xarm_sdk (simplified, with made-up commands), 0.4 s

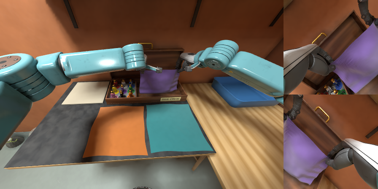R 647 -233 169, 37 6 -93, 92 14 38, 0, tips 16 43 123, 22 55 125, 4 53 124. L 645 -33 167, 37 -5 -93, -92 12 -38, 0, tips 15 -44 122, 21 -55 124, 4 -55 124. Base. Head -3 43. Camera 185 -4 427, 73 -4 -68, -5 -100 0
right.set_servo_cartesian([646.7, -232.5, 168.6, 157.9, -0.1, 98.7])
right.set_gripper_position(0)
right.move_thumb(15.6, 43.2, 122.6)
right.move_index(21.7, 54.8, 125.1)
right.move_middle(4.1, 53.0, 123.5)
left.set_servo_cartesian([644.9, -33.0, 167.1, -157.8, -0.1, -97.7])
left.set_gripper_position(0)
left.move_thumb(15.4, -44.1, 121.8)
left.move_index(20.8, -54.8, 124.3)
left.move_middle(4.1, -55.0, 123.5)
base.move(0.0, 0.0, 0.0)
head.move(-2.9, 43.0)

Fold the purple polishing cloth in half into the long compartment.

right.set_servo_cartesian([619.8, -234.0, 145.7, 162.4, -0.1, 98.6])
right.move_thumb(16.7, 53.6, 118.6)
right.move_index(20.0, 45.3, 121.0)
right.move_middle(4.1, 52.7, 122.5)
left.set_servo_cartesian([618.0, -34.5, 145.2, -162.3, 0.2, -97.7])
left.move_thumb(16.8, -51.9, 118.7)
left.move_index(20.3, -47.4, 121.3)
left.move_middle(4.2, -53.6, 122.9)
base.move(-0.1, 0.0, 0.0)
head.move(-2.9, 42.8)
